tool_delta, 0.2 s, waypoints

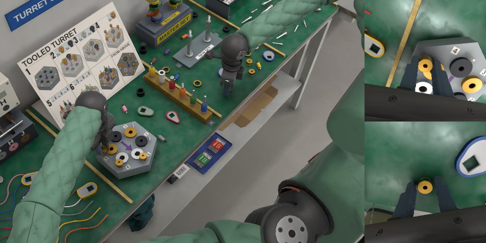R 184 1179 985, 0 100 0, 26 0 97, 32. L -229 1117 691, 0 100 0, 50 0 87, 22. Base. Camera 1198, 1 82 58, 100 -2 0

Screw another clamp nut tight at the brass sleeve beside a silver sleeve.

R500500500 L500500500500500556478 B500500500
